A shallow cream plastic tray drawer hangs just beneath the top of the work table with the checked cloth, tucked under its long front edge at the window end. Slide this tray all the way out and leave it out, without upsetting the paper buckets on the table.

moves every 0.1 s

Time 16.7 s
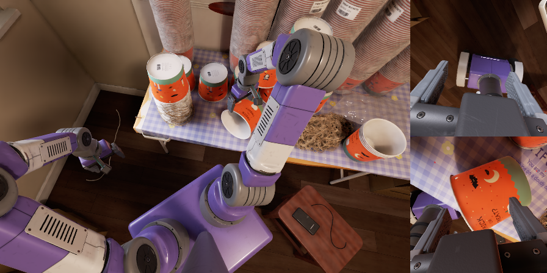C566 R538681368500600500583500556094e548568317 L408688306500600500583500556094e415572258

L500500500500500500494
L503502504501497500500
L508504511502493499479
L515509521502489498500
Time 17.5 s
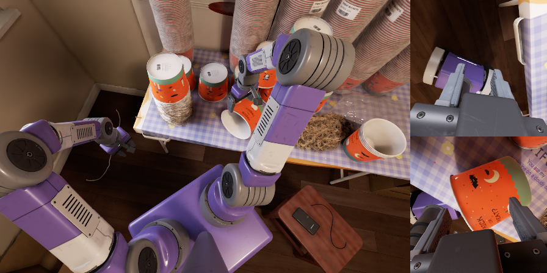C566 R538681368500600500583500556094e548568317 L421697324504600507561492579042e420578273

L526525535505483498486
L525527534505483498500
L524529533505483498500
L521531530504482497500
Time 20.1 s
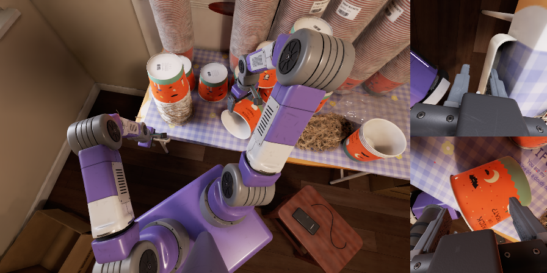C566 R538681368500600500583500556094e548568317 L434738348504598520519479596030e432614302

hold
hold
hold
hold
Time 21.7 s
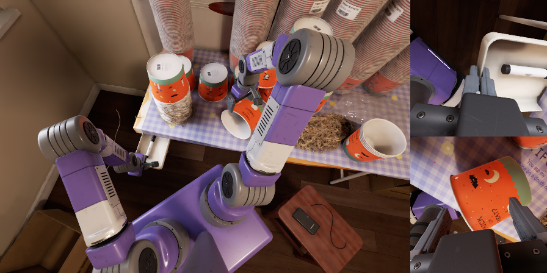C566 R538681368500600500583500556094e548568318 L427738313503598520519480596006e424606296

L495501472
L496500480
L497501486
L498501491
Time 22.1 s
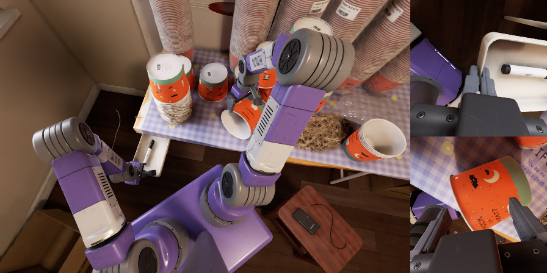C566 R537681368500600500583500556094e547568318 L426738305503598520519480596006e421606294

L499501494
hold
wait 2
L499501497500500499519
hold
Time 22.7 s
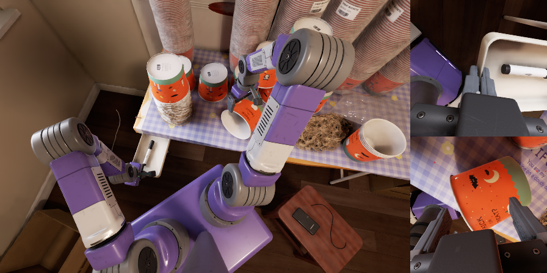C566 R537681368500600500583500556094e547568317 L426738305503598520519479596006e421606294

hold
hold
hold
hold
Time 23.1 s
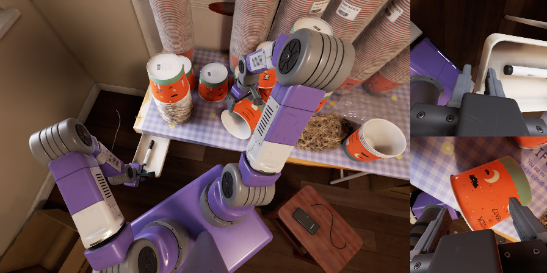C566 R538681368500600500583500556094e548568318 L425738304504598520518479596025e420606294

L500495500
L500486500
L500473498500500500540
L499460495500500500540
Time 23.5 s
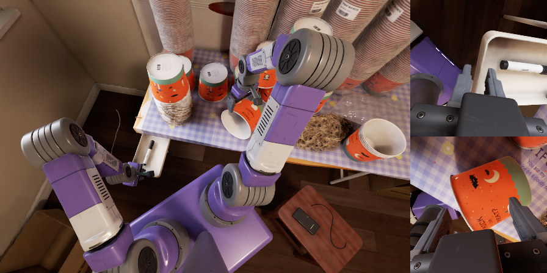C566 R538681368500600500583500556094e548568318 L425732304504598520518479596025e420600291

L498452490500500500540
L498452486500500500540
L498461485500500500540
L498474488499500500536
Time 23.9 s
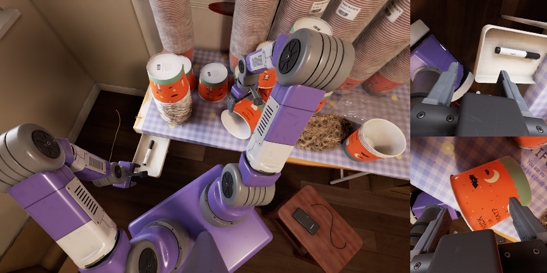C566 R538681368500600500583500556094e547568318 L424713299504598521519479596065e421581277

L498487492499500500500
hold
L500499499
hold
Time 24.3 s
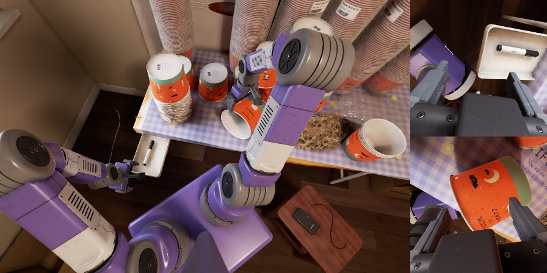C566 R538681368500600500583500556094e548568318 L424710297504598520519479596094e421578273

hold
hold
hold
hold
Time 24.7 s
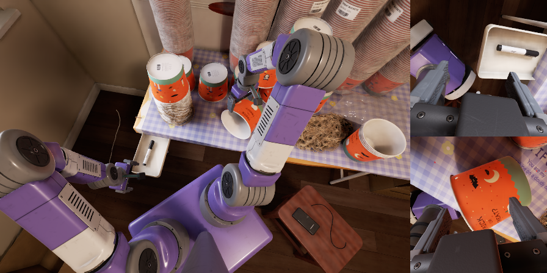C566 R538681368500600500583500556094e548568318 L424709297504598520519479596094e421578273

hold
hold
hold
hold
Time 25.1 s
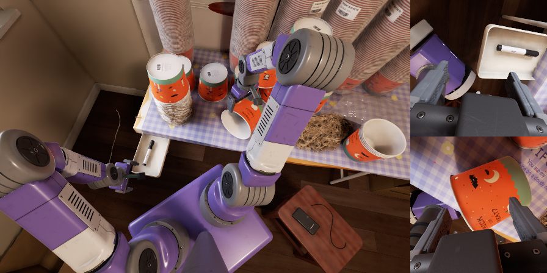C566 R538681368500600500583500556094e548568318 L424709297504598520519479596094e421578273

done
